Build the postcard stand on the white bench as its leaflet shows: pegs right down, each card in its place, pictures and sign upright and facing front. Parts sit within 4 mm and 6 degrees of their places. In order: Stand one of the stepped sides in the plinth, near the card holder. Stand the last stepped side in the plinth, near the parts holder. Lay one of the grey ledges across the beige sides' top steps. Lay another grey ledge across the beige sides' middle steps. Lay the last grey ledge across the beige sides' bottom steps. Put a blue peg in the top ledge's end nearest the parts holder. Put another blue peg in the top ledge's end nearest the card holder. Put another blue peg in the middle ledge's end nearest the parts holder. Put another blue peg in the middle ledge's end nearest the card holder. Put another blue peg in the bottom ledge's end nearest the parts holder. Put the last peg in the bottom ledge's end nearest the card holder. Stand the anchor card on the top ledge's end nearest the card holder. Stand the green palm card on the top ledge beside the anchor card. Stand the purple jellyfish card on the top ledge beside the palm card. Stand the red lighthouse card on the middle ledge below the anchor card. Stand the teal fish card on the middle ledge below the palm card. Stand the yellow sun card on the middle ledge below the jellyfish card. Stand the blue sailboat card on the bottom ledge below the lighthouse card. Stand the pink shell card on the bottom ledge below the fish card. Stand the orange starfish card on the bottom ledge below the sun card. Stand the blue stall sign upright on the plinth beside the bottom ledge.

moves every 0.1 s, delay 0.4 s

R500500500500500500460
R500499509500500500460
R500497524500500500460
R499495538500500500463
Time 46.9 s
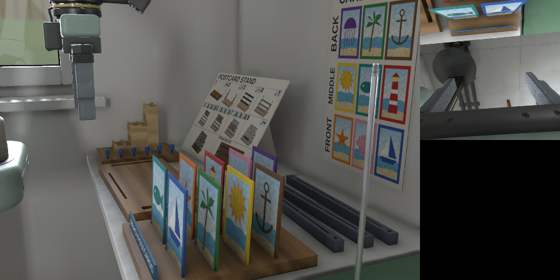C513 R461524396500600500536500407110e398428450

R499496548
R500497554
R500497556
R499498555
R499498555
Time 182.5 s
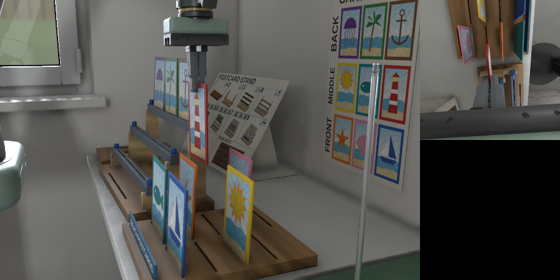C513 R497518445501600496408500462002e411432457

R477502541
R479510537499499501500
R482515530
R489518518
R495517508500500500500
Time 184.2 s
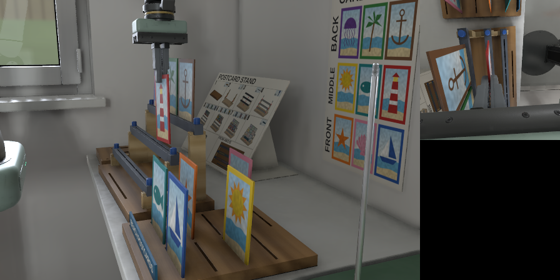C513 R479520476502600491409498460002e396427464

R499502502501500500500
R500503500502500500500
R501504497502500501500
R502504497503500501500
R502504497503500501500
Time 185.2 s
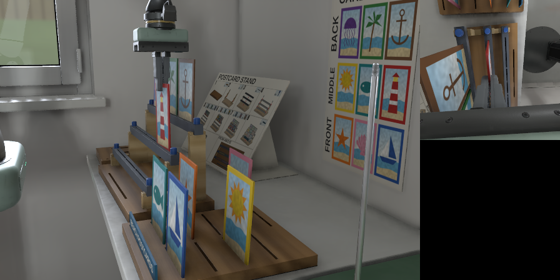C513 R479524475500600496409498460002e399428464

hold
hold
R500500500500500500500
hold
hold
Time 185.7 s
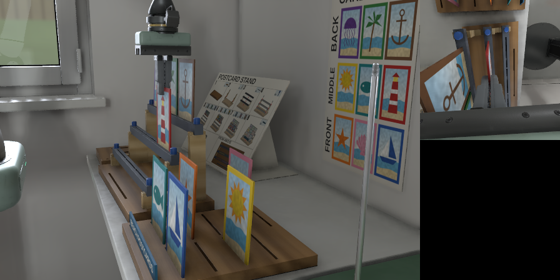C513 R480526474498600500409498459002e400428463

hold
hold
R500500500500500500533
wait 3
R500495500
R500486500
R501481495
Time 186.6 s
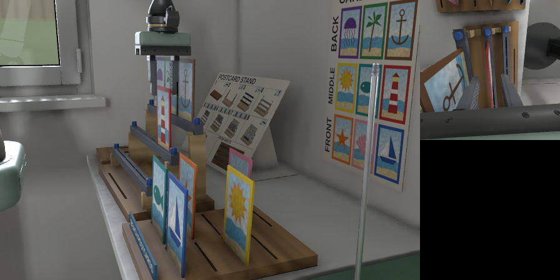C513 R480526474498600500409498459035e400428463

R503482486
R505488473500501500500
R506495461
R505502454500501500500
R503510453
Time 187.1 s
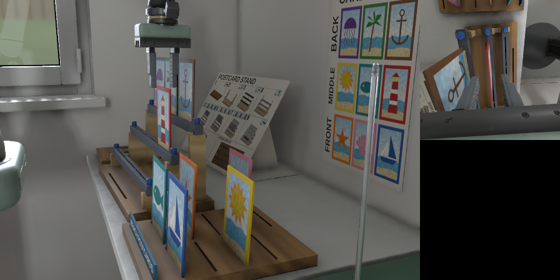C513 R480520472498600500409499459035e398428462

R501516454500502499500
R500521456
R499525458
R499529460499501500500
R498532464500502499500
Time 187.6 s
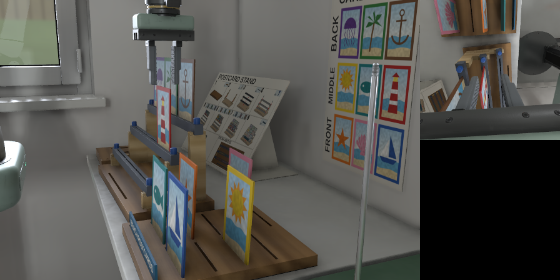C513 R483520450499600500408499461035e401428458

R498534469500502499500
R499531478
R500526489
R500517496
R500507499
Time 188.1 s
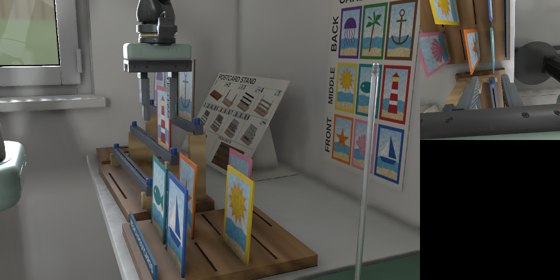C513 R482536428500600501407500464035e410432452

hold
hold
hold
R500508500
R500517500
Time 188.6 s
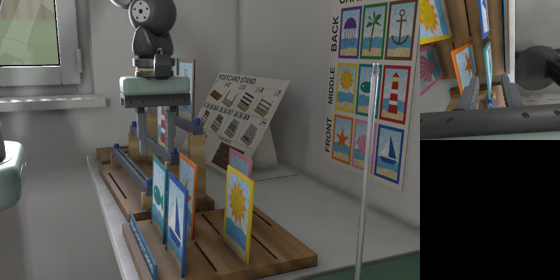C513 R482546423500600500407500464035e415434451

R501519500
R500515500
R500509500
hold
hold
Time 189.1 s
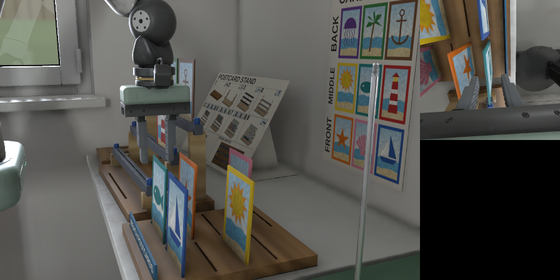C513 R483551423500600500407500464035e418435450

hold
R500500500500500500465
hold
hold
hold
R501493500
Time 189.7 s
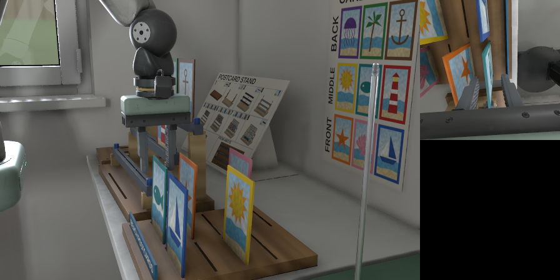C513 R483554423500600500407500464034e419436449

R501482501
R499471506
R497463514500500499500
R493462523499500500500
R491465533498499500500
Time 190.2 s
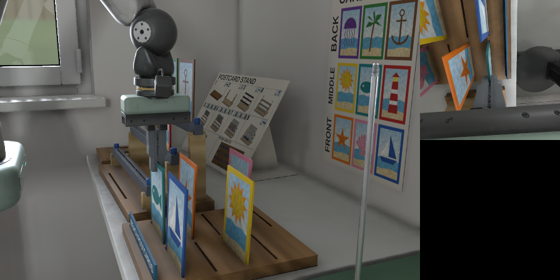C513 R482552423499600500407499464002e417435450

R489469540
R488474544499499500500
R488478546499499500500
R487480547498499500500
R488482548498499500500
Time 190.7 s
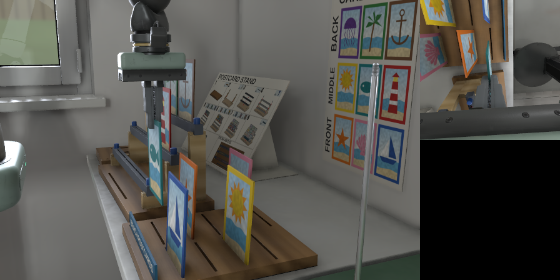C513 R479532435501600498407500464002e401428457

R489485549499499500500
R489488549499499500500
R490489550499498500500
R491491551
R493493551499499500500
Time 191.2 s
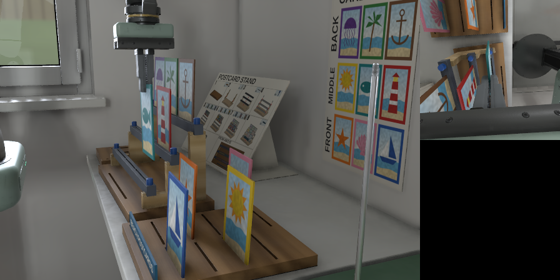C513 R472521461501600494408499462002e388426462

R496497548
R501501542499499500500
R504506529
R504510514
R503509505
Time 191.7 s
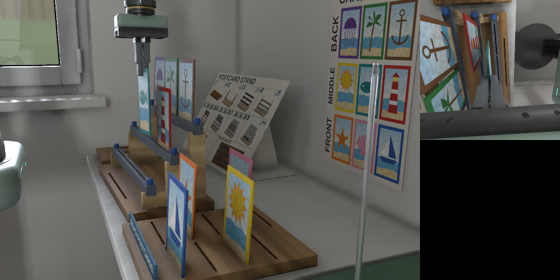C513 R467516489502600492408499460002e387426465

hold
hold
hold
hold
hold
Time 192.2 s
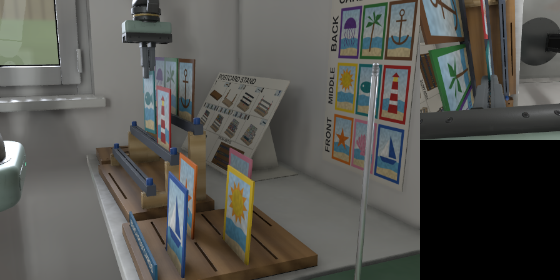C513 R468519500502600491409498459002e392427468

R500502500
R500505500
R500506500
R500505500
R499504501
R499503502
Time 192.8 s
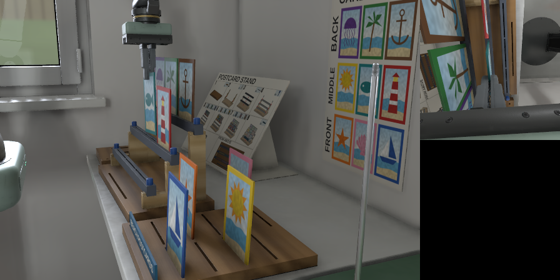C513 R468520500502600491409498459002e393427468

R500503501501500500500
R501504499502500501500
R501504498502500501500
R501504497502500501500
R501504497503500501500
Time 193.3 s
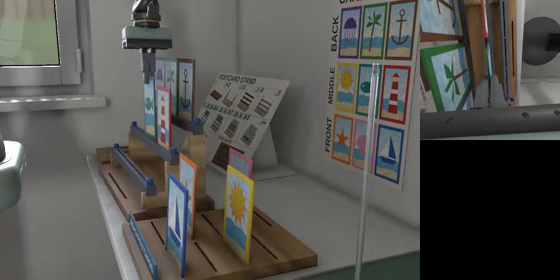C513 R468523500502600492409498459002e393427468

R502503497503500501500
R502503497502500501500
R502504497502500501500
R502504496502500501500
hold
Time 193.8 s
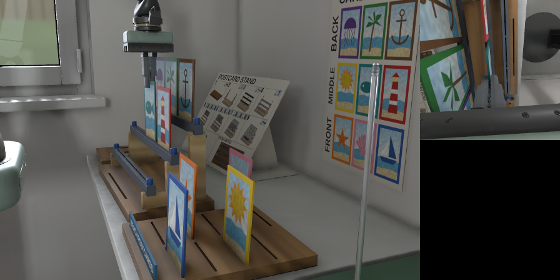C513 R469525499500600497409498459002e395427467

hold
hold
hold
R500501500500500499533
hold
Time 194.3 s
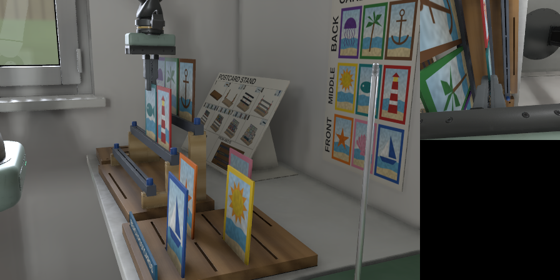C513 R470526498498600499409498459002e396427467

hold
hold
R500495500
R500485500
R502482495
R506487485
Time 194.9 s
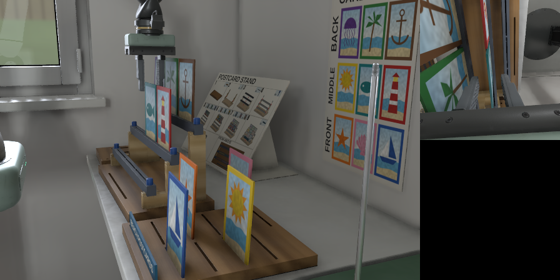C513 R470526498499600499409499459035e395427467

R512493473
R517498462500501500500
R520503455
R521505453
R521506454500501500500
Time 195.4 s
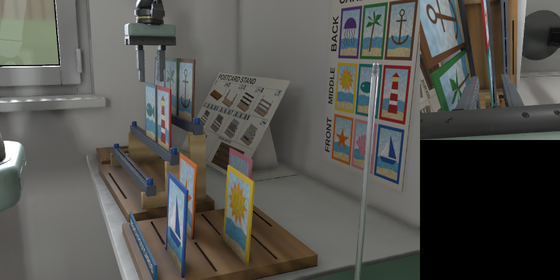C513 R472520493499600499409499459035e393427466

R521507454
R521508454e520506488
R522508455500501499500
R523508455
R523509456
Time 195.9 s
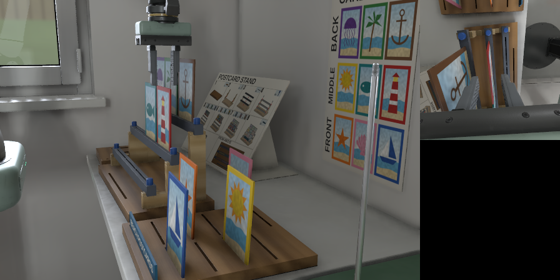C513 R483521468499600500408499461035e401428462

R523510455500501500500
R523511455
R523511456499501499500
R523512457499501499500
R524514457500501499500
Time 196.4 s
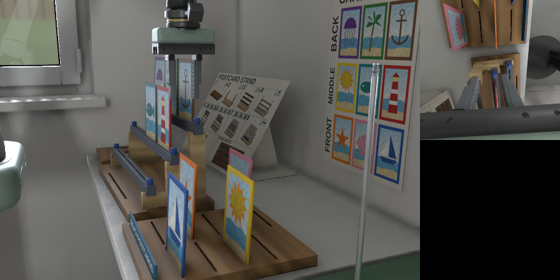C513 R496526444499600500408499462035e415434455

R524516458
R523519462
R520522467500501500500
R514524475
R507522487
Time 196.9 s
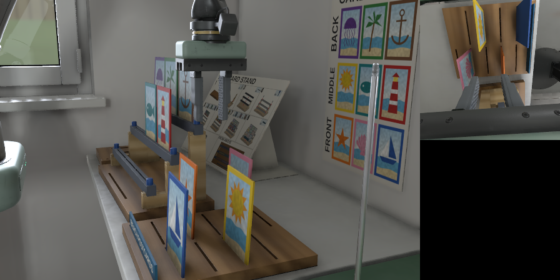C513 R509533419500600500407500464035e430444445

R503515496
R501507500e500501496
hold
hold
hold
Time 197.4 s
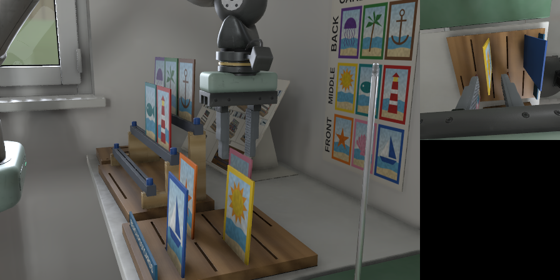C513 R517545406499600500407499464035e440453439

R500508500
R500517500500500499500
R500519500
R500516500
R500509499
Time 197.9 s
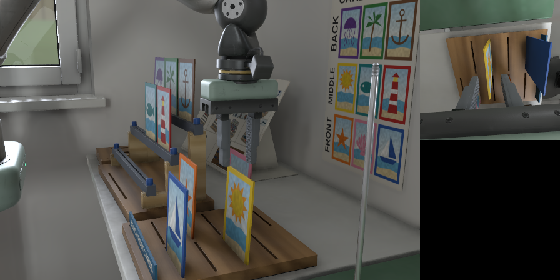C513 R517546406500600500407500464035e440454438

hold
hold
R500500500
R500500500500500500465
hold
